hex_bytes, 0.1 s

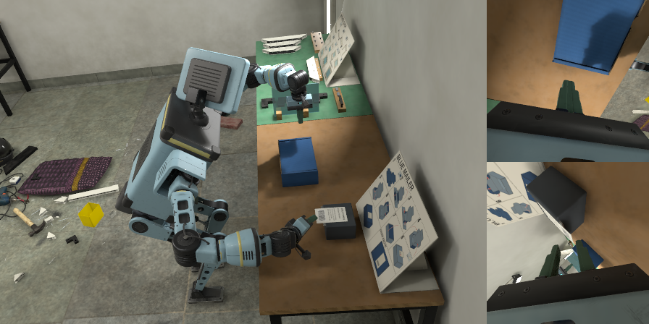R 98 1227 1137, 57 35 75, -53 85 1, 30. L 118 1161 1705, 1 100 -1, -100 1 -1, 0. Base. Camera 1326, -8 63 78, 99 12 0

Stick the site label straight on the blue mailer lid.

7F57F5878800800800B9E800800800800800800FFF800800800
